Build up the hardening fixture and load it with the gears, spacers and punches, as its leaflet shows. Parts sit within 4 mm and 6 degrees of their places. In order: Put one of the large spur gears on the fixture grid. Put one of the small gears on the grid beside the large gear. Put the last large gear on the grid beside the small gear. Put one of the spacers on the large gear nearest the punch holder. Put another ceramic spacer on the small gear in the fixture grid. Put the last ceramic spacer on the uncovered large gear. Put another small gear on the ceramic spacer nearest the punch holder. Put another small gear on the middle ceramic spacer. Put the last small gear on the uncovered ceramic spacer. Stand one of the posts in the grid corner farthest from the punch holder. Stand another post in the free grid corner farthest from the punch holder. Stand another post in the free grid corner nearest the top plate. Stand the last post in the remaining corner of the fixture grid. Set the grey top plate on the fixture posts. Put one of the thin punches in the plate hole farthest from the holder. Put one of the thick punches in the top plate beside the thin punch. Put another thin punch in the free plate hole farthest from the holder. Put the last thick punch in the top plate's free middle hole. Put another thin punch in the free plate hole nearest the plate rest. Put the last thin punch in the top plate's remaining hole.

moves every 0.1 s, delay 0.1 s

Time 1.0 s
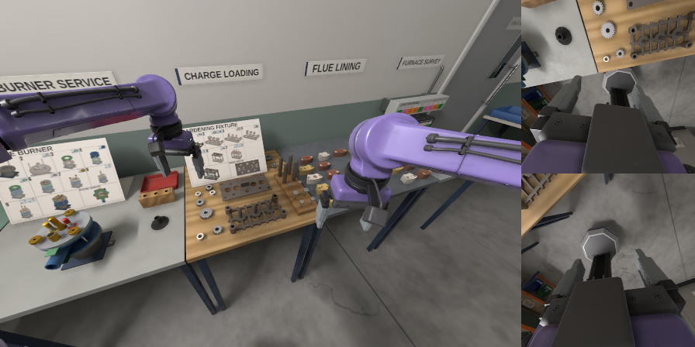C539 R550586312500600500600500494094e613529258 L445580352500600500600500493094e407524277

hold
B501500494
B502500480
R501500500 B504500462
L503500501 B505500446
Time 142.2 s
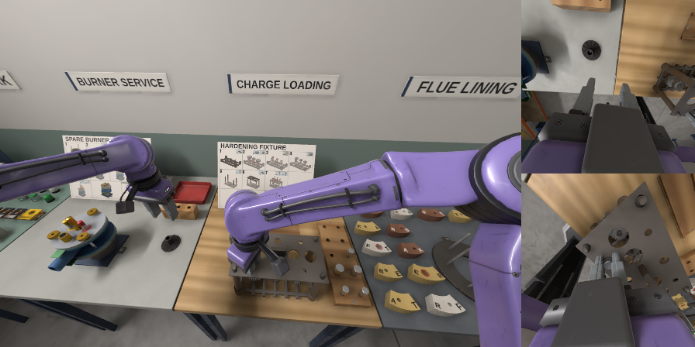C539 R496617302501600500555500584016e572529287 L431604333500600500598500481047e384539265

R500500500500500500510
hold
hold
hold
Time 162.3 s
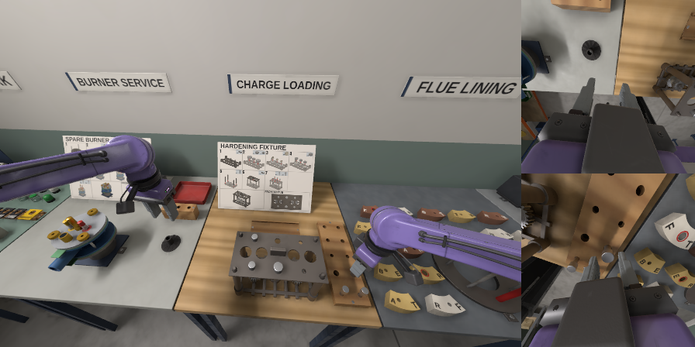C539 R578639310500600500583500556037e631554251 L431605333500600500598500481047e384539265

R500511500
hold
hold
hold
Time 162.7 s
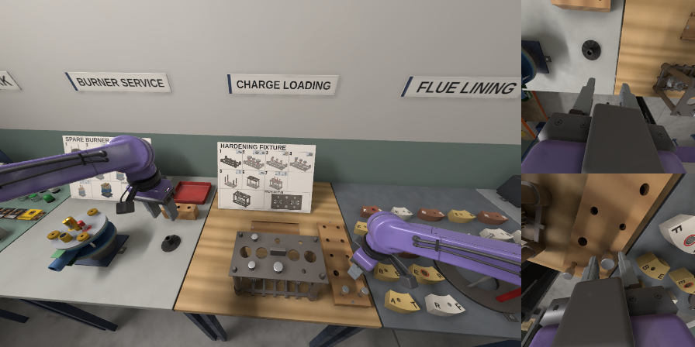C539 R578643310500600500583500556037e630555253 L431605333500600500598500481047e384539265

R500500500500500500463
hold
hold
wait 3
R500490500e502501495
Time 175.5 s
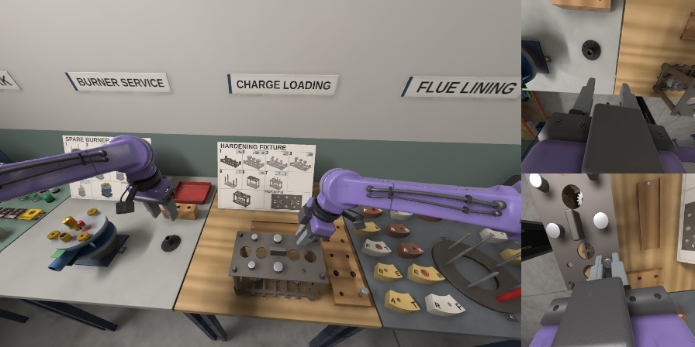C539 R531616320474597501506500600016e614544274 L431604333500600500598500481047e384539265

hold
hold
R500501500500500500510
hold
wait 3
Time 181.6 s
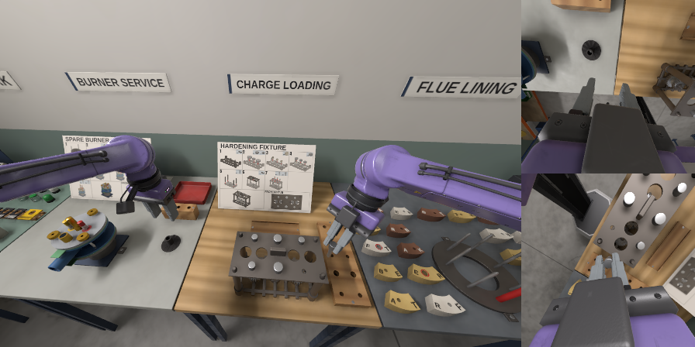C539 R543599306471593477439501579016e624548262 L431605333500600500598500481047e384539265

R463502481
R477506486
R490507492500501501500
R496505497
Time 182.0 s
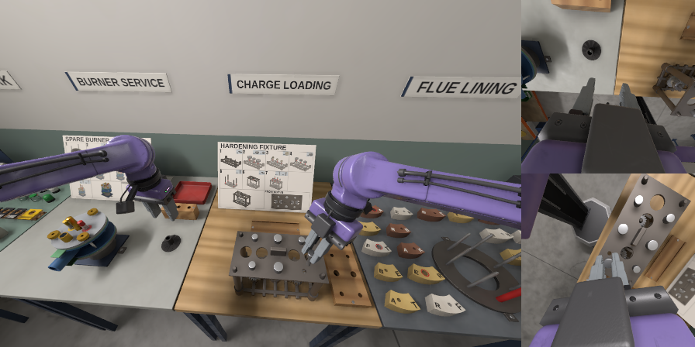C539 R531599300470593478443501582016e619543267 L432604333500600500598500481047e384539265

R500503499
hold
hold
hold
R500508499
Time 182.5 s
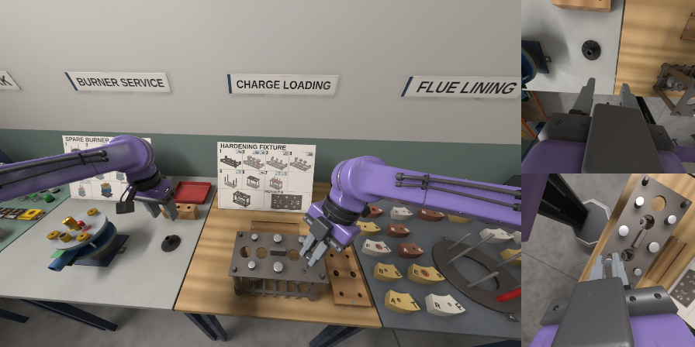C539 R530600299469593478443500582016e619544268 L431604333500600500598500481047e384539265

R499517498
R499524498
R500526499
R500527500
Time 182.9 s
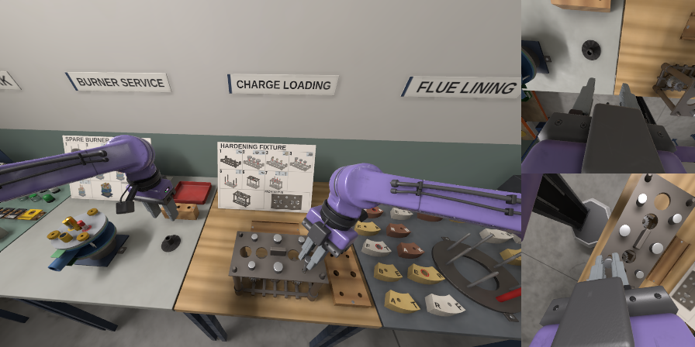C539 R530605299469593478443500582016e619545269 L431604333500600500598500481047e384539265

R500527500
R500522500
R500514500
hold
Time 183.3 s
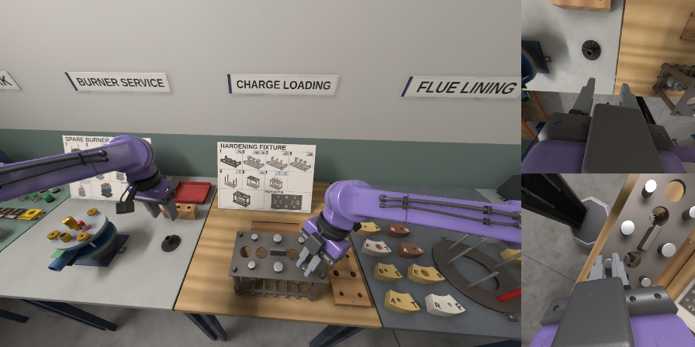C539 R530614299469593478443501582016e619548271 L431604333500600500598500481047e384539265

hold
hold
R500500500500500500510
hold
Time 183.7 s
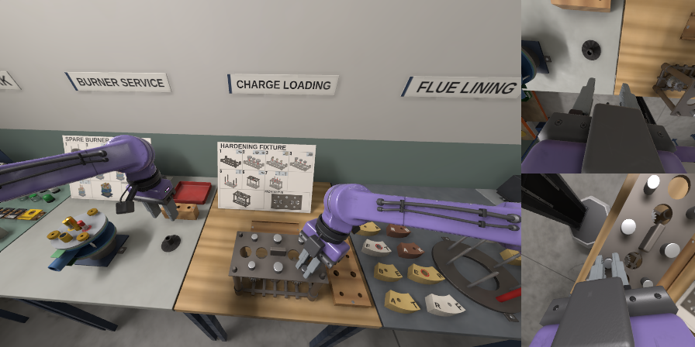C539 R530616299469593479443500582016e619548271 L431604333500600500598500481047e384539265

hold
hold
R500498499
R501490499
R502481500
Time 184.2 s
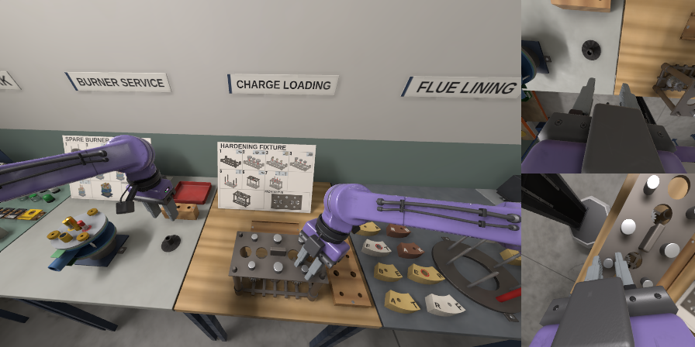C539 R530616299469593478443500582026e619548271 L431604333500600500598500481047e384539265

R507476503501500499500
R514477506501500498500e505497490
R529481512503500495500e510501485
R543485518505500493500
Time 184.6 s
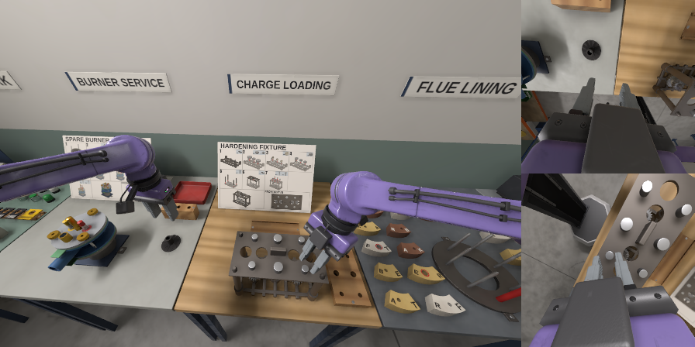C539 R533608300471593480443500582026e620546268 L432604333500600500598500481047e384539265

R554490522506500491500
R559495524507500490540
R560498525507500489540
R560499525507500488540
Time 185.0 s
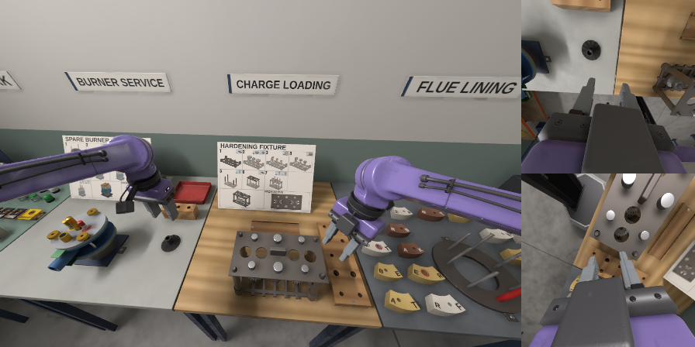C539 R552604308480597487444500583056e625548261 L431604333500600500598500481047e384539265

R561500525507500488528
R560501525507500489500
R557501523507500490500e509514488
R551501520506500491500
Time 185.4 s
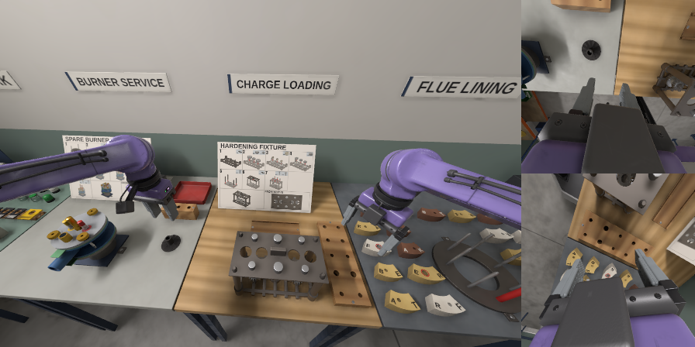C539 R573604317493600495444500583094e629551254 L431604333500600500598500481047e384539265

R539501515
R525500510502500496500
R513500506
R506500503
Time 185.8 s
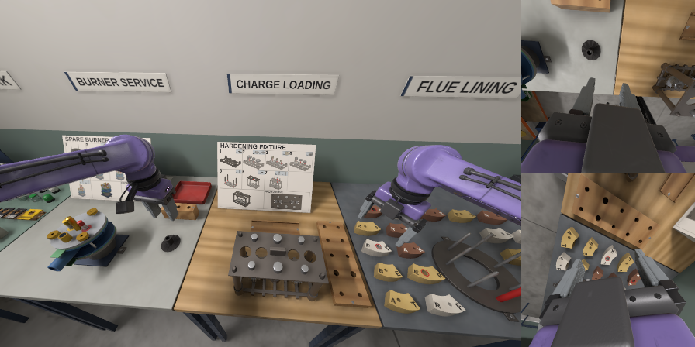C539 R586604322500600500444500583094e631555252 L431604333500600500598500481047e384539265

hold
hold
hold
hold
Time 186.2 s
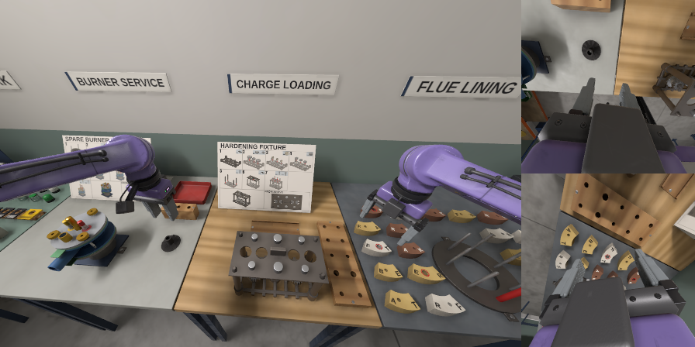C539 R587604323500600500444500583094e631555251 L431604333500600500598500481047e384538265

R500500500
hold
hold
hold
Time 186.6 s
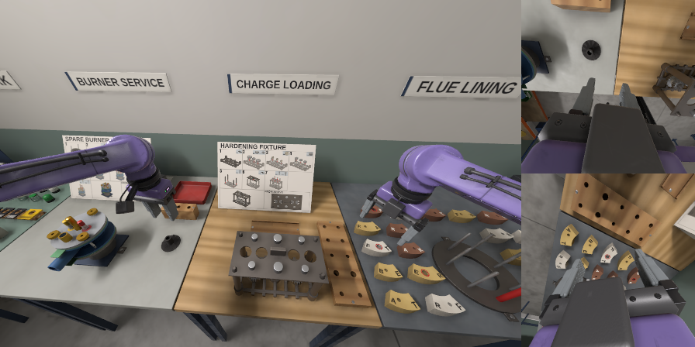C539 R587604323500600500444500583094e631555251 L431604333500600500598500481047e384538265

hold
hold
hold
hold
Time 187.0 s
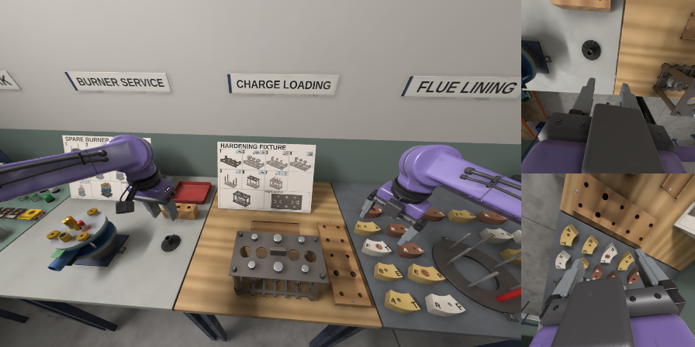C539 R587604323500600500444500583094e631555251 L431604333500600500598500481047e384538265

done
